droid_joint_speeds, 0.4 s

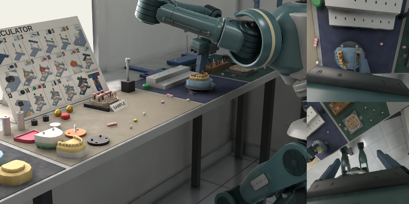R joints 143 39 -103 109 -45 97 -111, 326 -136 291, 0 0 -100, 0 -100 0, 110. L joints 114 47 -108 132 -91 77 94, 366 151 76, 22 0 -98, 15 -99 4, 10. Torso joints 273. Base. Camera -1057 1313 553, 79 -53 -31, -56 -83 0

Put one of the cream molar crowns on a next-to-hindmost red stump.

[0.00, 0.00, 0.00, -0.01, 0.00, 0.01, 0.00, 0.00, 0.10, -0.03, -0.09, 0.23, -0.32, -0.01, 0.30, 0.93, -0.004, 0.000, 0.000, 0.000]
